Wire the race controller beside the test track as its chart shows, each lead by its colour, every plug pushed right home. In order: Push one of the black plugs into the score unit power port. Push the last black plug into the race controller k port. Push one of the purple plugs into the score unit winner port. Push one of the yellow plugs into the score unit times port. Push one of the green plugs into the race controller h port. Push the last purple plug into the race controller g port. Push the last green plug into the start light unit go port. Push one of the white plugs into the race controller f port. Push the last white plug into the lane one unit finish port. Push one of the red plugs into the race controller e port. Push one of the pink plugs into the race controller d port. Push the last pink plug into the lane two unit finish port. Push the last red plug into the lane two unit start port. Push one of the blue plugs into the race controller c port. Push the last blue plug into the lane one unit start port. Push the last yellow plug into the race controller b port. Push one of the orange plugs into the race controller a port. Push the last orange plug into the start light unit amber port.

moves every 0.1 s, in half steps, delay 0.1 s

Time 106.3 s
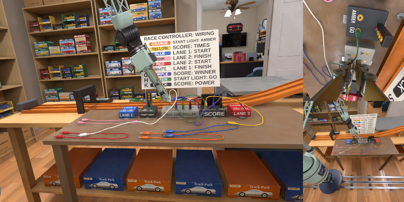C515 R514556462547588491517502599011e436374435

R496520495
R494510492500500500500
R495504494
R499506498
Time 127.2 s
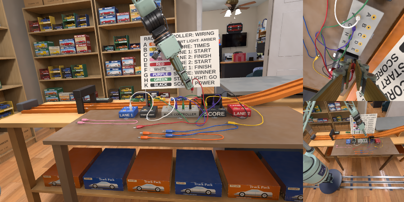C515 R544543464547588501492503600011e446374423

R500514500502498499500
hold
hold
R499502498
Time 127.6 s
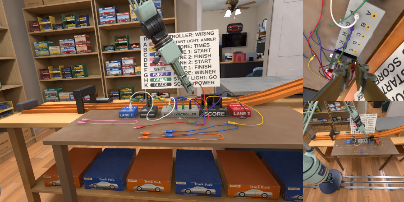C515 R544547465548588504490501600011e448376423

hold
hold
R499502498
hold
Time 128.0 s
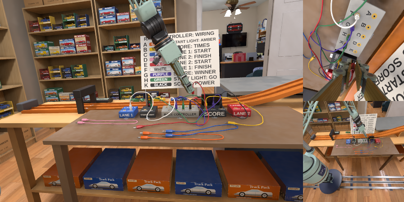C515 R544547465548588504490501600011e448376423

hold
hold
R500514500
R501530502
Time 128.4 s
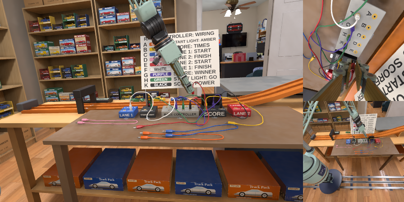C515 R544548465548588504490501600011e448376423

R503546501501500497500
R501550502
R501542502501500497500
R500530500
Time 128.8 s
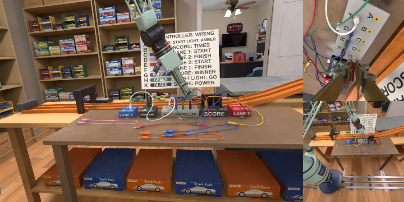C515 R544558465549587504490501600011e452382426

R500518500
R500516500
R500518500
R499520498
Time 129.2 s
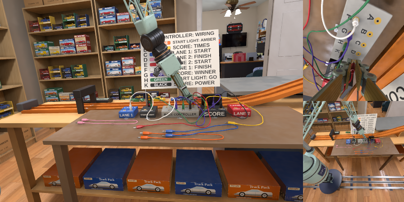C515 R544561465549587504490501600011e454386427

R499518498
R499522498
R501524497
R501522497
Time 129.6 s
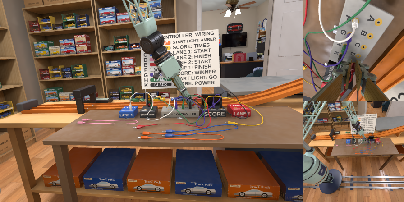C515 R544564465550587504490501600011e454388428

R498518496
hold
hold
R498510496
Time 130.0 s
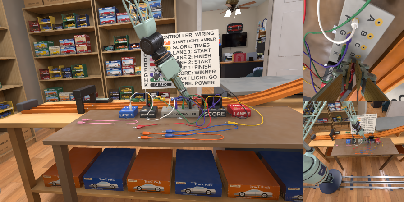C515 R544564465550586504490501600011e455388429

R498502496499500503510
R498502496499500503509
hold
hold
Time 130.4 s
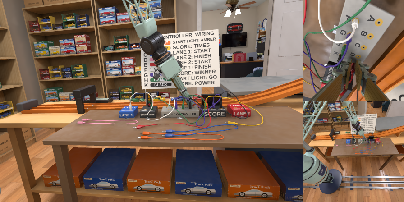C515 R544564465550587504490501600017e455388428

R499498498
R499492498497502499500
R497482499
R492460502495504498500
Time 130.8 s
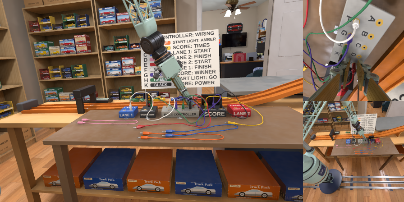C515 R544563465550587503491502600020e454388428

R484436499489508496500
R471418489486510498500
R463410477486512502500
R448418464484514508500
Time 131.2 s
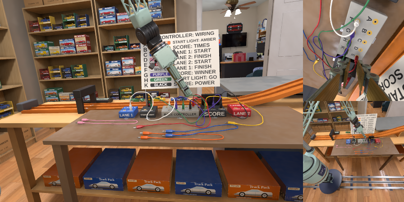C515 R540549463551586495496509600020e447379429

R429438451481516515500
R411456446481516522500
R396472460483514530500
R385486476485512535500
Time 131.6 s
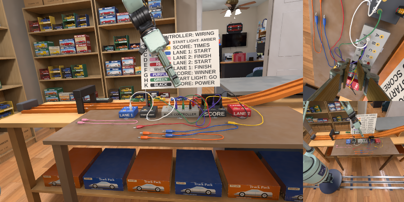C515 R524536453541589481504519598020e436367425

R379496492491512542500
R377498501495510546500
R371500511500508553500
R367504517505508555500
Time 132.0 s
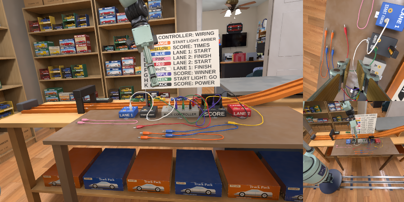C515 R498534452514596474504526597020e430362425

R366504520510508555500
R366506520513506558500
R366508520516506559500
R369512521517508556500
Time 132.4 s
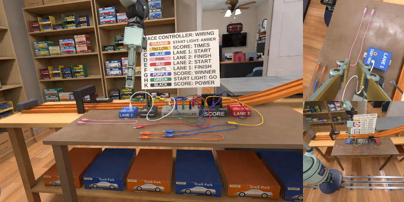C515 R469535455478595480499520598020e431362425

R368518519519508555500
R367522517519510555500
R372534515519512555500
R378548512517514556500
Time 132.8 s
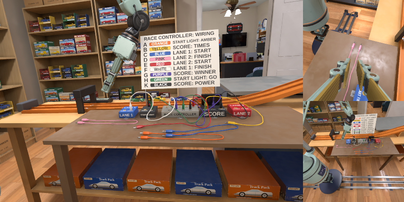C515 R441539459445583492498509600020e437368426

R399564505513516551500
R425574499509516544500
R446578496509518538500
R465578496508520532500
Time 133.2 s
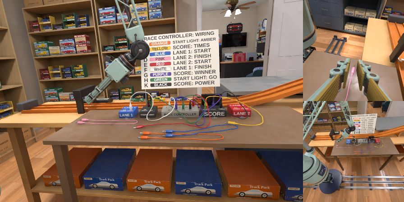C515 R421553460421561504506502600020e452387432

R482568495507518525500
R494546496505512515500
R499524498503508507500
R499506498
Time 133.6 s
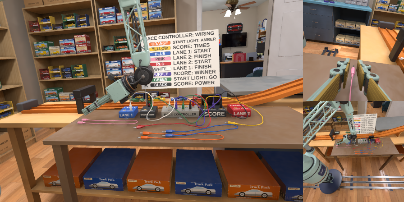C515 R417565459413547514516500599020e467410432

hold
hold
hold
hold
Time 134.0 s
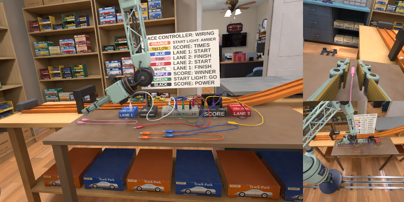C515 R417565459413547516518500598020e468411431

hold
R501500502
hold
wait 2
R496506502
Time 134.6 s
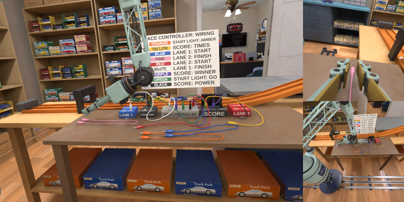C515 R417565459413547516518500598020e468411431

R490512502
R486520504
R486526504500502500500
R491528504
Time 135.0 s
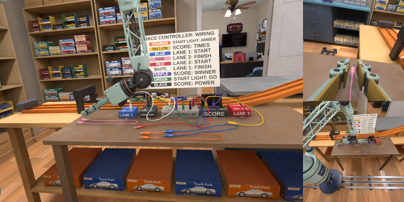C515 R415569460413547516517500598020e468413433

R495524503
R496516502
R497510499
hold
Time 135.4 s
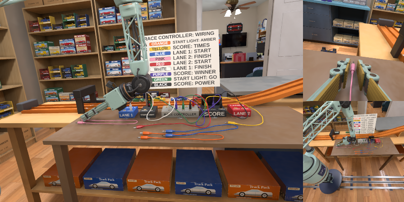C515 R414573460413546516518500598020e469418435

R500500500499500498480
hold
hold
hold
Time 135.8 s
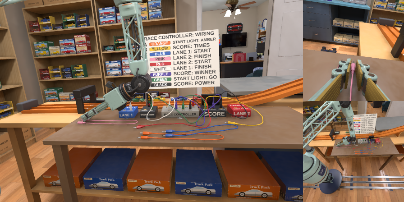C515 R414573460413547516518500598012e469417435

hold
hold
hold
R500494500501500497500
R500484500499498494500
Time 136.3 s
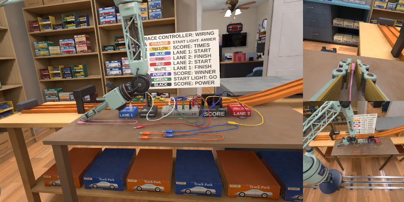C515 R414573460413547516518500598011e469417435

R502460499499496483500
R505440502499494474500
R513428500501494469500
R523426503501494469500
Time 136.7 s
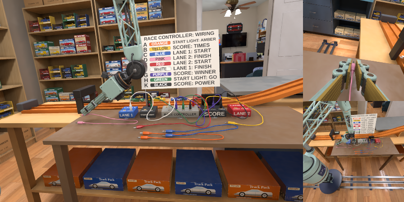C515 R415564460421559515516497599011e462403433

R529426500502494471500
R543430498501496469500
R560434497501500464500
R576438494501502460500
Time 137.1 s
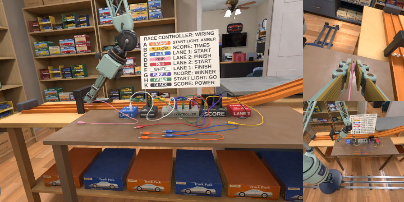C515 R423548460437576514512491599011e445375426

R596446489499502454500
R613458483496502449500
R621472482494502448500
R623482481491502447500
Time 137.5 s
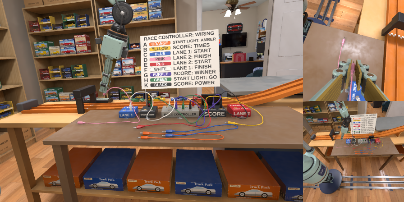C515 R444537458465592516511487599011e431356414

R628488481487500453500
R630490482483498459500
R631494484481498464500
R627498484478498466500
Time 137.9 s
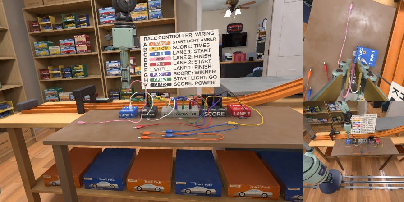C515 R472534454494599509507492599011e425350409

R626498486478498466500
R628500492480496465500
R628500496483496464500
R627502503485496463500
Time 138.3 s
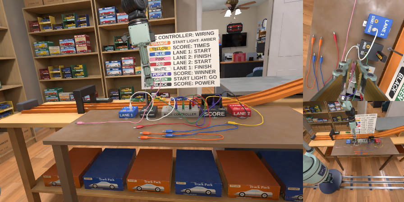C515 R499533452514599496504504600011e429354413

R621502519491494462500
R615504535497492464500
R598516545503490468500
R584530554509488472500
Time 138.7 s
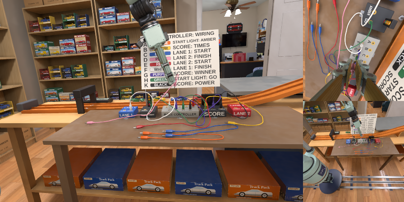C515 R524534457536593493500507600011e434361419

R565544550510486478500
R540556534509488487500
R521554517508490494500
R509536505
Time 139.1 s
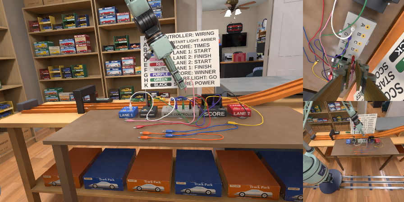C515 R535544466546589501493502600011e441371424

R503518501504496498500
hold
R499506498500500500500
hold
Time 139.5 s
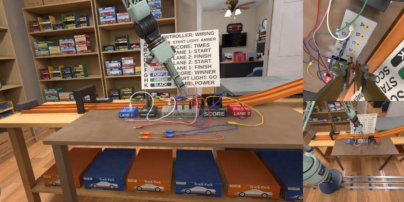C515 R536547467547588505490500600011e444373424

hold
hold
R502512499
R502526499
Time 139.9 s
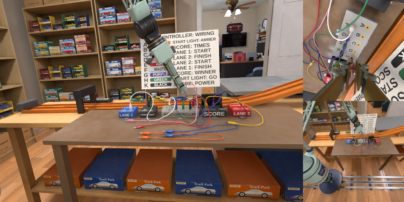C515 R536547466547588505490500600011e444374425

R503540501499500498500
R500546500498500496500
R500544500
R501536502
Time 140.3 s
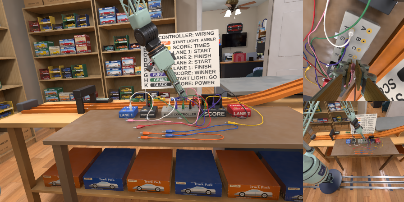C515 R536557466548588504491501600011e448379427

R498524501
R498516501
R500512500
R500514500
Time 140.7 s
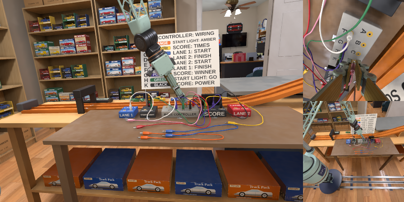C515 R536561467548587504490501600011e450383430

R499516498
R499514498
R501518497
R501522497
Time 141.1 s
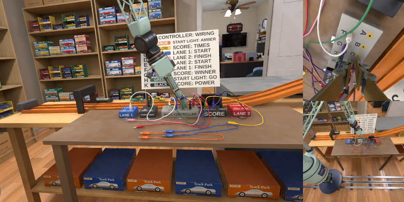C515 R536563467549587504490501600011e451385430

R501522497
R502520499
R501520497
R501520497499500503500
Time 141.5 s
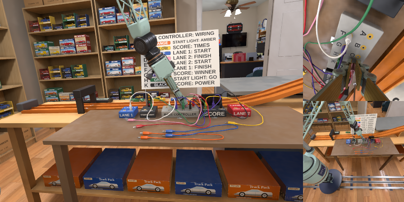C515 R536564467549587504491501600011e451386431

hold
hold
R501510497
R501502497500500504510
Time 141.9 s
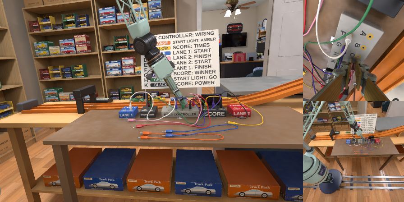C515 R536564467550587504490501600011e451386431

R501500497500500504509
hold
R500500500500500500500
hold
